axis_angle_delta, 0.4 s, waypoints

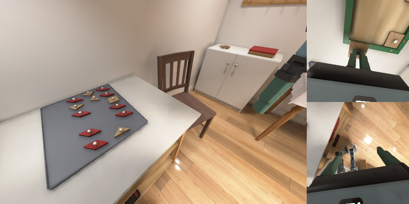R 386 -277 275, 0 0 -100, 0 -100 0, 110. L 328 580 86, 1 0 -100, 69 73 0, 11. Base. Head 0 41. Camera 233 1 419, 75 1 -66, 1 -100 0

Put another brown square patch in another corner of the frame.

right position: 0.0 0.0 0.0
left position: -8.0 6.7 -0.2; rotation: -0.03 0.06 1.00 0.5; gripper: 0.0
base: 0.0 0.0 0.0
